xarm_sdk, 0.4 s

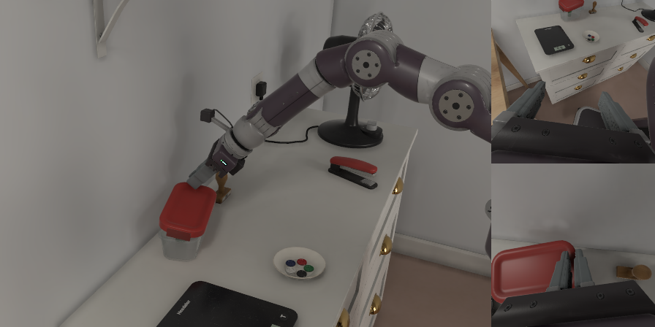R 492 -687 122, 56 -37 -74, -50 -87 6, 11. L 326 31 226, 17 -76 -63, -98 -19 -3, 94. Camera 818 390 733, -34 -82 -45, -93 36 4
right.set_servo_cartesian([491.6, -686.8, 122.5, 175.3, -41.9, -26.7])
right.set_gripper_position(101)
left.set_servo_cartesian([325.5, 31.0, 226.5, -177.0, -50.6, -81.3])
left.set_gripper_position(850)

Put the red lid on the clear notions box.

right.set_servo_cartesian([492.7, -687.5, 107.2, 175.3, -42.0, -26.7])
right.set_gripper_position(69)
left.set_servo_cartesian([325.8, 31.0, 226.4, -176.9, -50.6, -81.4])
